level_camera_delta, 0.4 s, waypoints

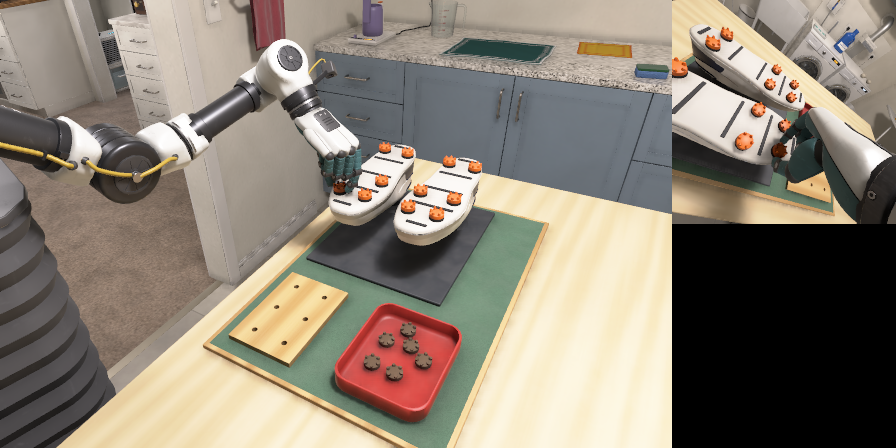R -9 429 769, 0 100 0, 78 0 -62, 14, tips 15 27 124, 15 66 126, 7 45 63, -10 42 56, -22 42 51. Base. Camera 1445, -2 56 83, 100 4 0

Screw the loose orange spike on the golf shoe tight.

R500500499500396500501t500499500i500502500m500499506r500498506l501498505 B500500500
